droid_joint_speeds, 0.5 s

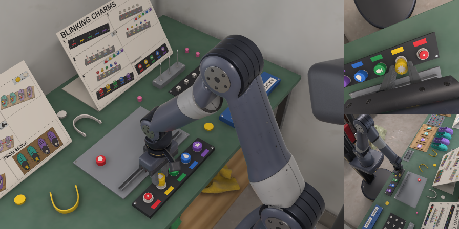R joints 0 37 104 0 40 3, 439 3 852, -1 0 -100, 6 100 0, 29. Torso joints 490. Base. Camera -52 570 1874, 43 -55 -71, -79 -62 0

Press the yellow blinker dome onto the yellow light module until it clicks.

[0.00, 0.00, 0.02, 0.00, -0.01, -0.01, 0.82, 0.000, 0.000, 0.000, 0.000]
